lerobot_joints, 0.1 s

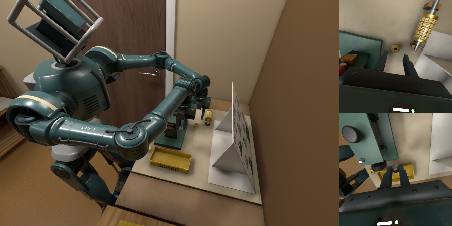R joints 90 7 -83 78 -91 97 -13, 474 29 163, -1 0 -100, 100 -10 -1, 18. L joints 84 36 -88 78 -95 88 -53, 548 208 90, 0 1 -100, 100 -9 0, 42. Torso joints 442. Base. Camera 512 -564 715, -12 77 -63, 99 17 2
{"right_j1.pos": 89.6, "right_j2.pos": 6.8, "right_j3.pos": -83.2, "right_j4.pos": 77.8, "right_j5.pos": -91.3, "right_j6.pos": 96.7, "right_j7.pos": -13.4, "right_grip.pos": 17, "left_j1.pos": 84.2, "left_j2.pos": 35.7, "left_j3.pos": -87.9, "left_j4.pos": 78.0, "left_j5.pos": -94.7, "left_j6.pos": 87.8, "left_j7.pos": -53.1, "left_grip.pos": 38, "t1.pos": 442.4, "forward.pos": 0.0, "left.pos": 0.0, "turn_left.pos": 0.0}

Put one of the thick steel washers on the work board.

{"right_j1.pos": 87.8, "right_j2.pos": 8.7, "right_j3.pos": -84.6, "right_j4.pos": 71.5, "right_j5.pos": -93.5, "right_j6.pos": 94.1, "right_j7.pos": -21.9, "right_grip.pos": 9, "left_j1.pos": 84.2, "left_j2.pos": 35.7, "left_j3.pos": -88.0, "left_j4.pos": 78.0, "left_j5.pos": -94.7, "left_j6.pos": 87.8, "left_j7.pos": -53.1, "left_grip.pos": 38, "t1.pos": 442.4, "forward.pos": 0.0, "left.pos": 0.0, "turn_left.pos": 0.0}
